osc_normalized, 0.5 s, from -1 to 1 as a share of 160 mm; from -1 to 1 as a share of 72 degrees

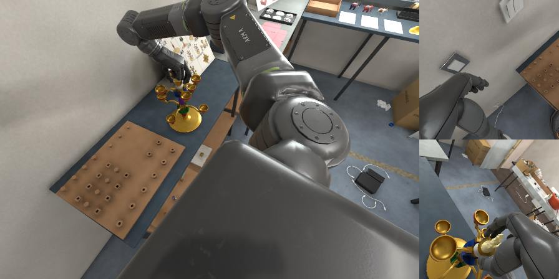R 466 -455 253, 0 0 -100, -82 -57 0, 36, tips 15 21 124, 24 72 125, 7 73 125, -10 41 64, -22 40 58. L 445 242 540, -26 0 -97, -97 0 26, 96, tips 15 12 123, 21 -106 124, 4 -106 125, -13 -107 122, -28 -104 102. Base. Head -55 57. Camera 34 -58 698, 31 -45 -84, -82 -58 0

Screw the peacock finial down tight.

[-0.003, -0.003, 0.000, 0.001, 0.001, 0.778, 0.25, 0.000, 0.000, 0.000, 0.000, 0.000, 0.000, 0.000, 0.000, 0.000, 0.000, -0.007, 0.009, 0.001, -0.006, 0.015, -0.002, 0.001, 0.001, 0.000, 0.000, 0.000, -1.00, 0.000, 0.000, 0.000, 0.000, 0.000, 0.000, 0.000, 0.000, 0.000, 0.000, 0.000, 0.000, 0.000, 0.000, 0.000, 0.000, 0.000, 0.000, 0.000, 0.000]
